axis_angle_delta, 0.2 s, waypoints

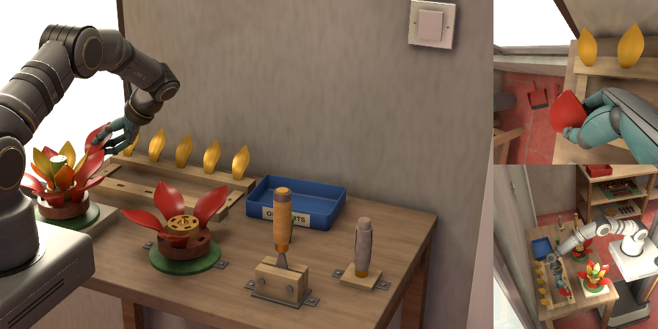R 541 163 899, -55 75 -37, 56 0 -83, 3, tips 13 33 104, 18 48 104, 4 48 102. Base. Camera -706 -826 1592, 81 40 -43, 44 -90 -1

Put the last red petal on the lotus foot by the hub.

position: -0.5 -3.4 2.7; rotation: -0.04 -0.10 -0.99 4.5; gripper: 0.0; thumb: 0.0 0.8 -0.2; index: 0.0 -0.4 -0.2; middle: 0.0 -0.3 -0.1
base: 0.0 0.0 0.0
